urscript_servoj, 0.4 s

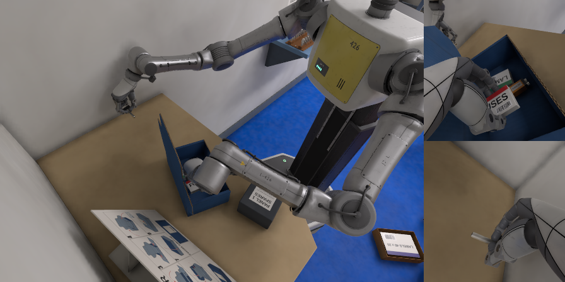R joints 49 27 -14 60 40 -66 -9, 832 -318 74, 0 0 -100, 94 35 0, 0, tips 18 42 123, 19 63 124, 7 47 72, -11 45 64. L joints 48 38 -42 92 81 -71 -35, 660 115 75, -1 0 -100, -13 99 1, 40, tips 14 -23 134, 25 -79 135, 7 -79 135, -11 -79 132. Torso joints 763. Base. Camera 799 522 814, -26 -59 -77, -93 36 4
servoj([0.8487, 0.4670, -0.2479, 1.0495, 0.7067, -1.1606, -0.1509]) # right
rq_move(255) # right
set_thumb([0.018, 0.042, 0.123]) # right
set_index([0.019, 0.063, 0.124]) # right
set_middle([0.007, 0.047, 0.072]) # right
set_ring([-0.011, 0.045, 0.064]) # right
servoj([0.8357, 0.6604, -0.7366, 1.6047, 1.4163, -1.2468, -0.6180]) # left
rq_move(156) # left
set_thumb([0.014, -0.023, 0.134]) # left
set_index([0.025, -0.079, 0.135]) # left
set_middle([0.007, -0.079, 0.135]) # left
set_ring([-0.011, -0.079, 0.132]) # left
set_torso([0.763])
set_base([0.000, 0.000, 0.0000])

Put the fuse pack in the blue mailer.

servoj([0.7772, 0.5131, -0.2134, 1.4027, 0.7708, -1.3944, -0.1277]) # right
set_thumb([0.017, 0.047, 0.121]) # right
set_index([0.019, 0.059, 0.122]) # right
set_ring([-0.011, 0.046, 0.063]) # right
servoj([0.7853, 0.6189, -0.7655, 1.5327, 1.3750, -1.1799, -0.6953]) # left
rq_move(193) # left
set_thumb([0.014, -0.027, 0.134]) # left
set_index([0.025, -0.077, 0.135]) # left
set_middle([0.007, -0.078, 0.135]) # left
set_ring([-0.011, -0.078, 0.131]) # left
set_base([0.000, 0.000, -0.0003])
